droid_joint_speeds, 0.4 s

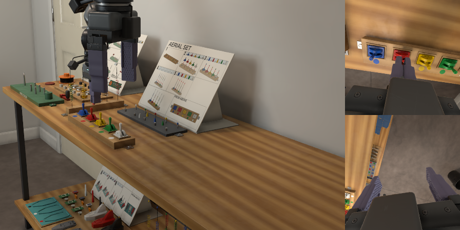R joints 16 0 -3 86 2 -101 1, 523 -226 1100, 0 0 -100, 0 -100 0, 94. L joints -30 53 -38 96 -18 -37 131, 93 356 877, 0 0 -100, 86 -52 0, 5. Torso joints 742. Base. Camera 928 -904 1268, -38 88 -29, 92 40 2

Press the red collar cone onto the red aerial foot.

[0.00, 0.00, 0.00, 0.00, 0.00, 0.00, 0.00, 0.00, 0.02, -0.08, -0.04, -0.08, 0.06, 0.01, -0.07, 1.00, 0.000, 0.000, 0.000, 0.000]
